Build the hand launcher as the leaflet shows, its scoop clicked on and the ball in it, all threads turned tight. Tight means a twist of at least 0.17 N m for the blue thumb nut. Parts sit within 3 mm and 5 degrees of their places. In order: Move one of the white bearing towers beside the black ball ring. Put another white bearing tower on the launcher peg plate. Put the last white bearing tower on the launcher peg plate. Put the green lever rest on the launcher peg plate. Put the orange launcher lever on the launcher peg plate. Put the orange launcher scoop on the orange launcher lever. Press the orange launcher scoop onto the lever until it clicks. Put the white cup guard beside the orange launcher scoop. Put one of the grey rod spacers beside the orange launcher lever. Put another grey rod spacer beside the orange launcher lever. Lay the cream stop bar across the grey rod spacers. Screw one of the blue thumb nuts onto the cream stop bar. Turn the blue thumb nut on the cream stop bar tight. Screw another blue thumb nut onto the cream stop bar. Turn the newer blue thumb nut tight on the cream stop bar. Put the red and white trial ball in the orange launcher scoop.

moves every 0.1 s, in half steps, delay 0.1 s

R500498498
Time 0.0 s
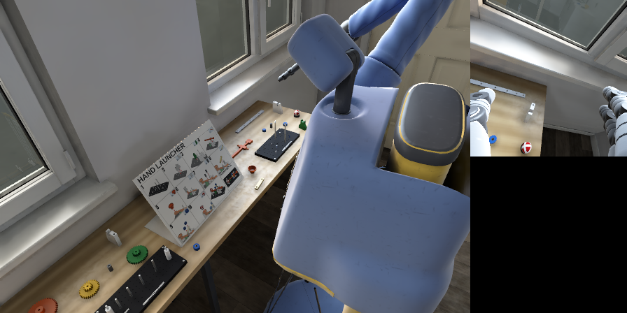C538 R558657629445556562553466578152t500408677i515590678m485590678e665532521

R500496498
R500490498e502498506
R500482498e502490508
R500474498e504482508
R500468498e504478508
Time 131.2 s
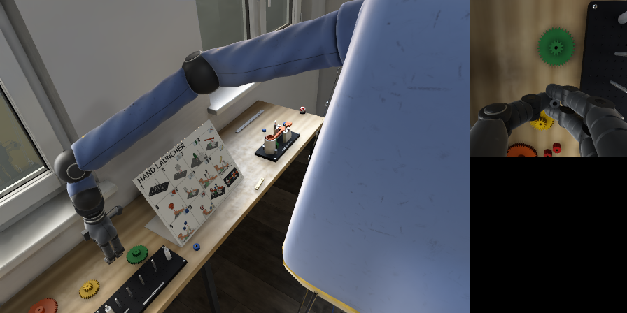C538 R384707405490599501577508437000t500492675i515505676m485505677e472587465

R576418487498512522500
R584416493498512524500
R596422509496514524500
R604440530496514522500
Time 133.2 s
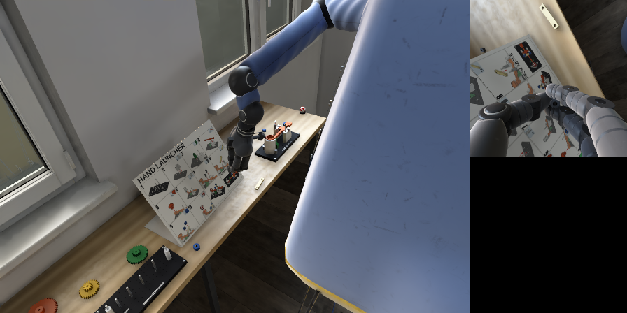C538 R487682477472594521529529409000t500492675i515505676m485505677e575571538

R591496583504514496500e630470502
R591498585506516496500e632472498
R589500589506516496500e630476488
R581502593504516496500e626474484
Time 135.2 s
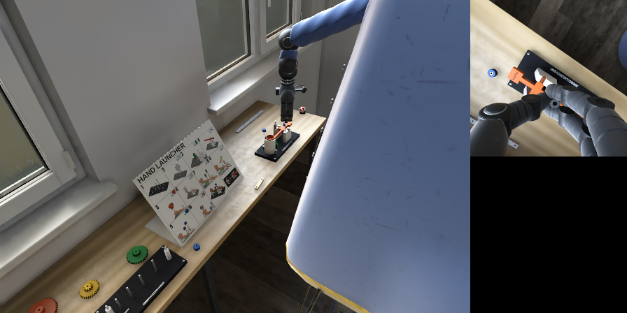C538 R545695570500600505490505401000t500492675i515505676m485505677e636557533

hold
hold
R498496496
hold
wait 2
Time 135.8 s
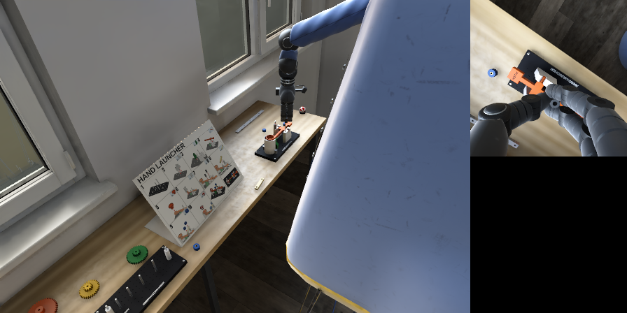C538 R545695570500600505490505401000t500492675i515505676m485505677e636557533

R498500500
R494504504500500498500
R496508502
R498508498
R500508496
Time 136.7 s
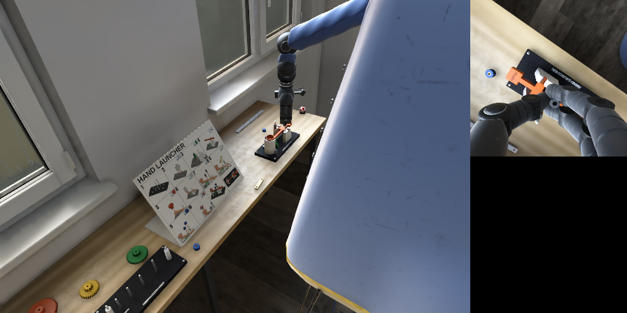C538 R545698571501600505490505401000t500492675i515505676m485505676e634559533

hold
R500498496
R500512498t500502499
R500526498
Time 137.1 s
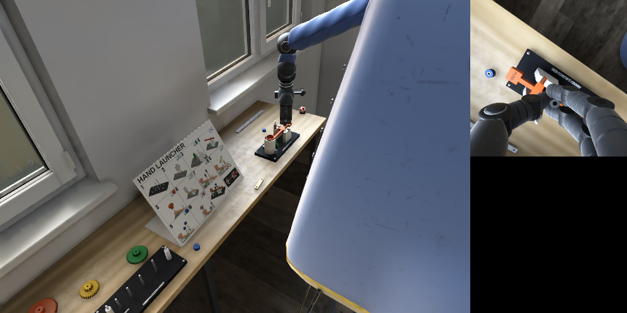C538 R544699570501600505490505401000t500492675i515505677m485505677e634559533

R500530498
R500528498502500502500
R500520496
R500512496
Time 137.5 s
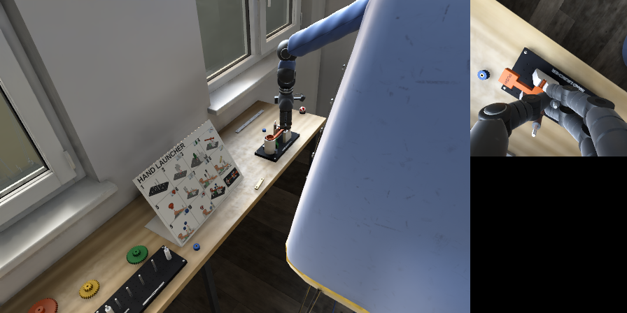C538 R544706571500600506490506401000t500492675i515505677m485505677e631561534

R500508496
R500504498
hold
Rt500503499i500498499m500498499
Rm500497499
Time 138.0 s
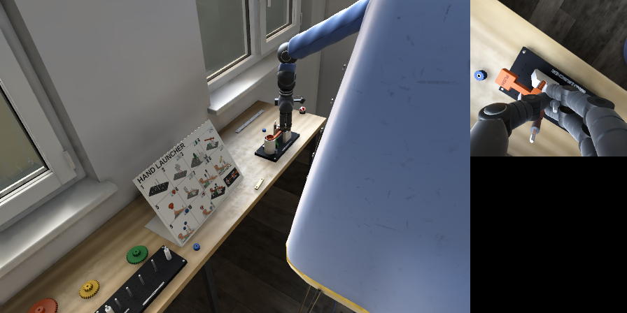C538 R544708571500600506490506401000t500492675i515505676m485505677e631562534

Rt500504499i500497499
R502498498500498500500
R500496496t500499500i500501500m500501500
R500494496500496500500t500492501i500509501m500509501
Rt500487501i500514501m500514501
Ri500514501m500515501
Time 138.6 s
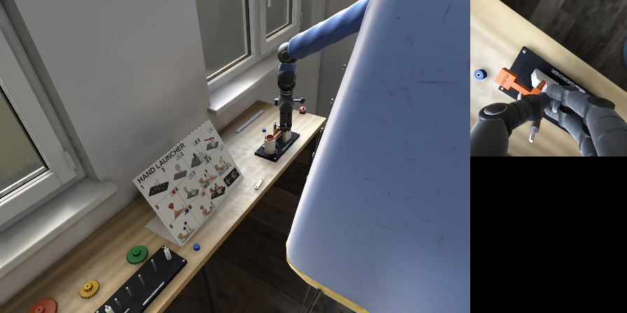C538 R544708571500600506492506400000t500491675i515506677m485506677e631562534

Rt500493501i500512502m500513501
R500492496i500509502m500509501
R500484496502502500500i500502500m500502500
R500472496502504500500i500499500m500498500
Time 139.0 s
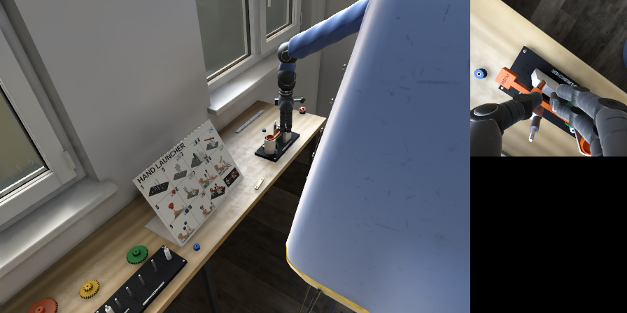C538 R544707570500600506493506400019t500479676i515521678m485522678e631562534

R504454488
R506444480i500498500e520480496
R504460484e512484498
hold
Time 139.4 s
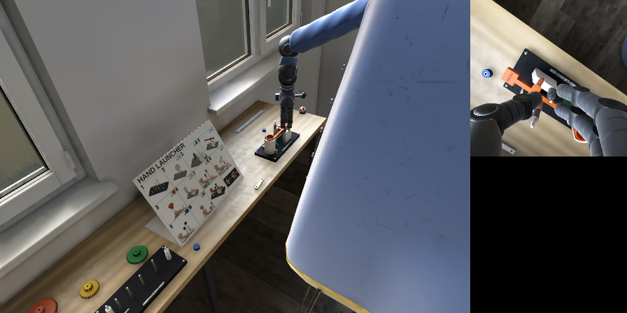C538 R545699568500600507491507401018t500479677i515521678m485520678e635559533

hold
hold
hold
hold
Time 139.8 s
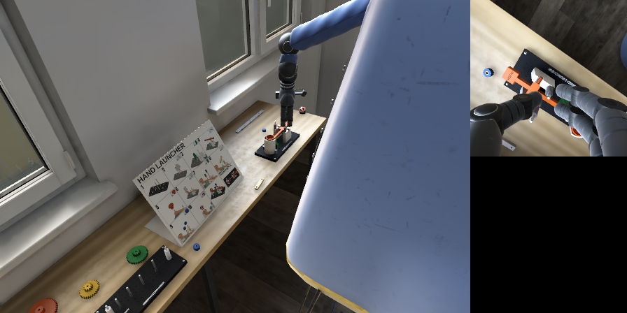C538 R545698568500600506491506401018t500479677i515520678m485520678e635558533

R502494496
R502494496
hold
hold
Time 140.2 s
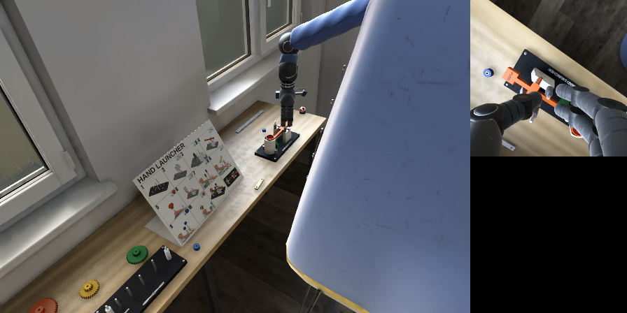C538 R545697568500600506491506401018t500479677i515520678m485520678e636558533

Rt500499500
Rt500490503i500510503m500510503
Rt500469507i500529506m500529506
Rt500448505i500554504m500552504
Rt500443497i500556498m500552499
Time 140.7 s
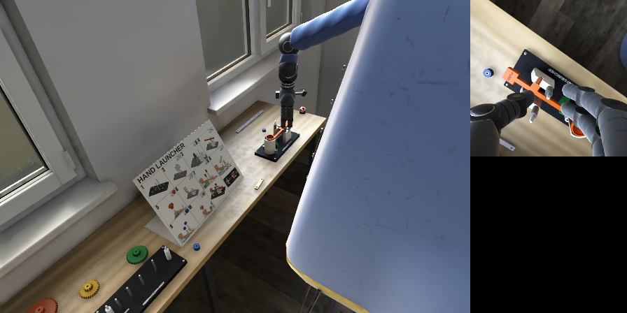C538 R545698568500600506491506401055t500460682i515537683m485538683e636558533

Rt500458493i500542494m500539495
Ri500523494m500524494
Rt500491497m500513496
hold
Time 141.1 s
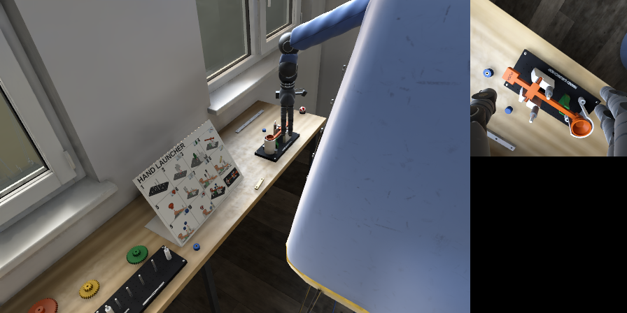C538 R545698568500600506491506401152t500410677i515588679m485586679e636558533

R498496494t500503499i500497499m500497499
R492494482500494500500t500512500i500488500m500488500
R485490466502486500500t500512500m500488500
R477488450506478500500t500511500i500489500m500489500
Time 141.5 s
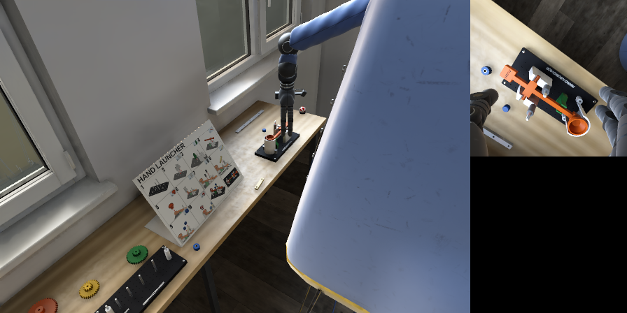C538 R544697566500600506494506400142t500416677i515582679m485581679e636558533

R469486436508474502500t500508500i500490500m500489500
R463486425512468502500t500506500i500490500m500489500
R459486417514464502500t500505500i500490500m500489500
R457488413514464502500t500506500i500490500m500489500e488504504
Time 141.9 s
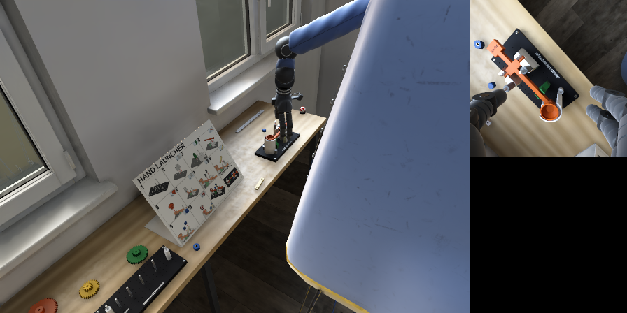C538 R537695551497599514516514402119t500426677i515569679m485568678e636558533

R457490413514464502500t500507500i500490500m500489500e482504506
R455494413510462502500t500508500i500489500m500489500e472508506
R457502413506462498500t500509500i500489500m500489500
R457514417498462496500t500509499i500489499m500489497
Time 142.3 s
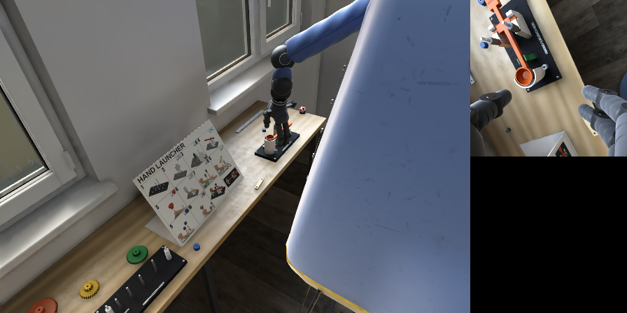C538 R527693533491597521543523413098t500435677i515557679m485555678e631559534

R459528421492464492500t500509500i500489496m500488492
R461538425488464488500t500509500i500488491m500488487
R463546431484464486500t500509500i500487484m500488485e424530511
R463554431484462488500t500509498i500488486m500489490e422528509
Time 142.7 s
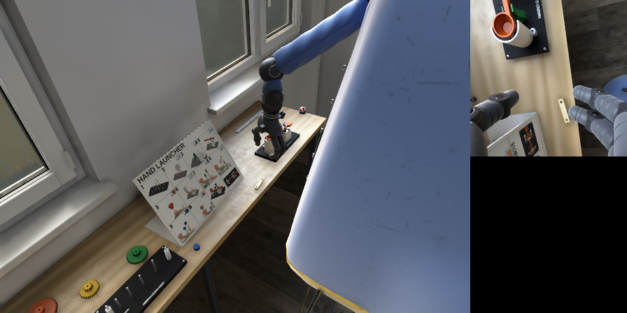C538 R518701515493599513568514428071t500446677i515542672m485539668e617565537

R465554437486464490500t500511490i500490491m500490495
R471548444488468492500t500512485i500490496m500491498
R479542456490474494500t500512485i500494499m500494499
R486534470494482496500t500510490i500495499
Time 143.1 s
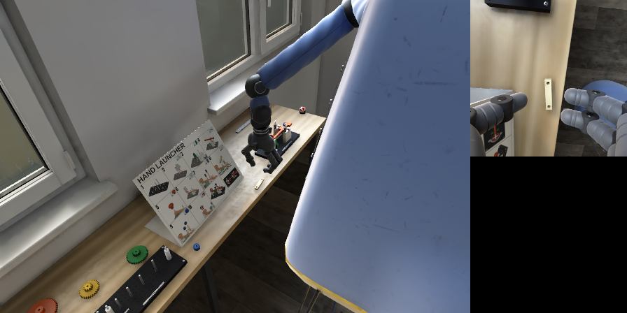C538 R511713503499600502585502447044t500461665i515528660m485527660e600572538

R492526482498490500500t500508496i500497500
R498512492t500506499i500498500
Rt500505500
R500496496t500498501i500499500m500499500
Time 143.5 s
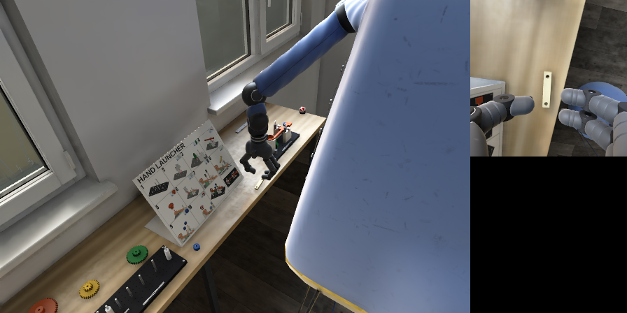C538 R509718500500600500588500453032t500470658i515525660m485525660e595576538

Rt500503500
hold
hold
Ri500501500
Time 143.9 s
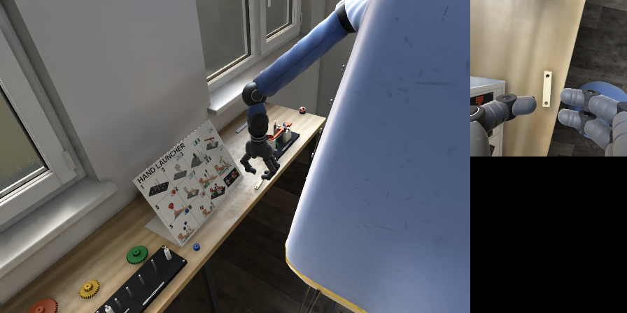C538 R509718499500600500588500453028t500473659i515524660m485524660e595576538

hold
R500498498
Rm500501500
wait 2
R500518498
R500540498500498498500
R500546498
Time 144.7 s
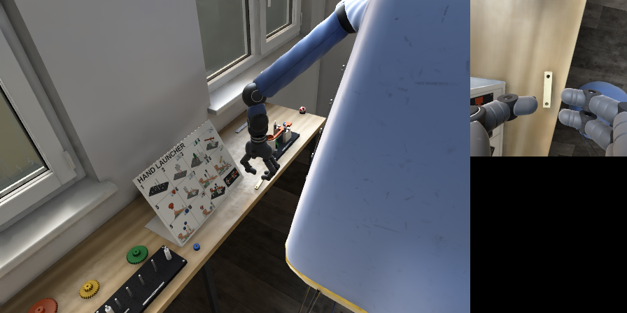C538 R509719500499600500588500453028t500474659i515525660m485525660e595577537

R498540500
R500530500
R500518498e492506498
R500510498
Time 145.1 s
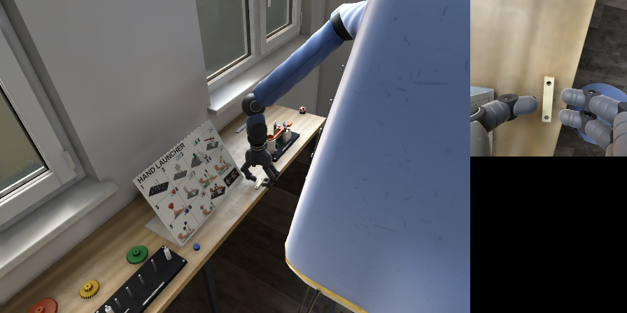C538 R509730500501600499589499454028t500474659i515525660m485525660e592582536

R500508498t500504500i500496500m500496500
R500506498t500505500i500495500m500495500
R500504498m500495500
Rt500503500i500495500m500495500
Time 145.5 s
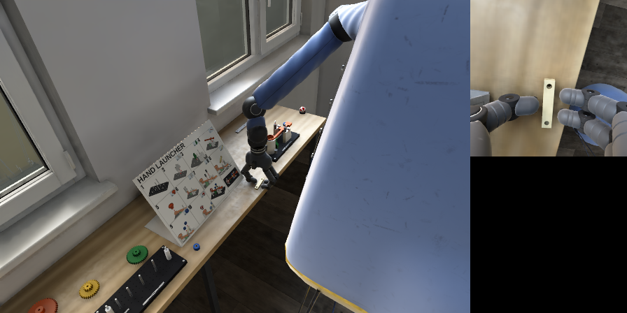C538 R509732500501600500589499454022t500477659i515522660m485522660e590583536

Rt500502500i500495500m500495500
Rt500502500m500495500
Rt500503500i500495500m500495500
Rt500503500i500496500m500495500
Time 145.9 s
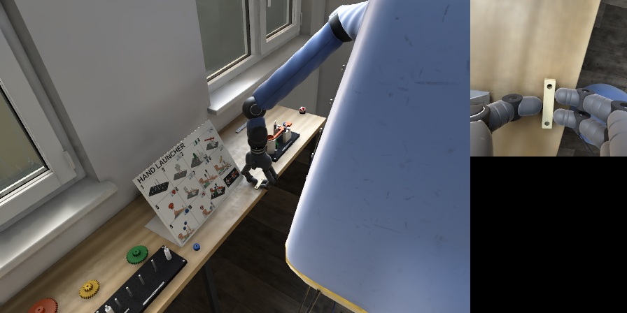C538 R509733500500600500589500454014t500480658i515517660m485517660e590583536

Rt500499500i500496500m500495500
Rt500500499i500500499m500499499
Rt500503498i500498498m500498498
R500492498t500507497i500497498m500497498
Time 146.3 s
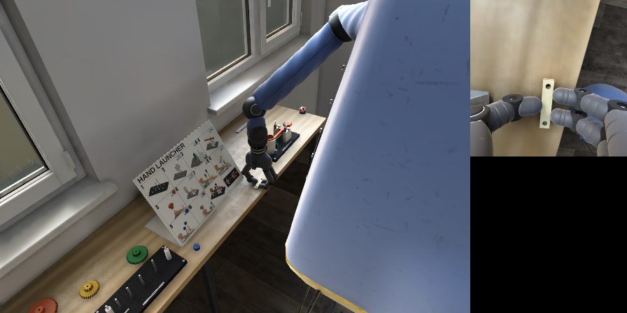C538 R509733500500600500589499454011t500480658i515514660m485513660e590583536

R500484498i500496498
R500478498t500507497i500495498m500495498
R502474496
hold
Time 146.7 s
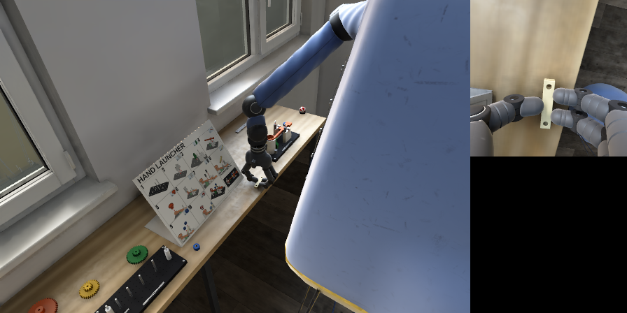C538 R509730500500600500589500454009t500482658i515514659m485514659e591582536

R500494498m500494498
Ri500495498
hold
R500494496
